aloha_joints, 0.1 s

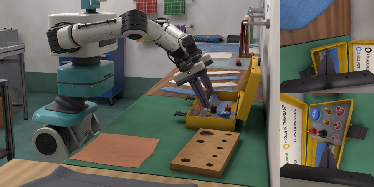R joints 103 12 -115 92 -108 60 -2, 565 -2 852, 47 7 -88, -88 0 -48, 2. L joints 91 50 -100 107 -116 63 -26, 564 213 852, 47 -7 -88, 88 1 47, 2. Torso joints 302. Base. Camera 740 -1544 1265, -28 93 -23, 96 28 -1
[1.594, 0.877, -1.753, 1.866, -2.018, 1.101, -0.457, 0.02, 1.793, 0.206, -2.000, 1.605, -1.883, 1.040, -0.043, 0.02, 0.302, 0.000, 0.000, 0.000]

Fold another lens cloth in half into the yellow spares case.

[1.576, 0.894, -1.763, 1.903, -2.065, 1.091, -0.421, 0.00, 1.786, 0.208, -2.017, 1.647, -1.942, 1.036, 0.021, 0.00, 0.302, 0.000, 0.000, 0.000]
